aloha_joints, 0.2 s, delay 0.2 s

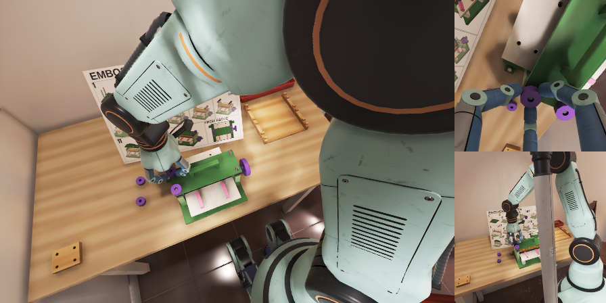R joints -36 10 116 -9 46 -134, 315 238 128, 0 0 -100, -100 7 0, 26, tips 0 -21 146, 18 10 145, -19 11 145. Torso joints 189. Base. Head -22 60. Camera 39 185 642, 46 -19 -87, -37 -93 0
[-0.633, 0.172, 2.033, -0.152, 0.798, -2.345, 0.19, 0.000, -0.021, 0.146, 0.018, 0.010, 0.145, -0.019, 0.011, 0.145, 0.189, 0.000, 0.000, 0.000, -0.383, 1.048]

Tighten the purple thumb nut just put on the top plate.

[-0.633, 0.171, 2.034, -0.152, 0.798, -2.384, 0.05, 0.000, -0.010, 0.141, 0.005, 0.003, 0.139, -0.005, 0.003, 0.139, 0.189, 0.000, 0.000, 0.000, -0.382, 1.046]
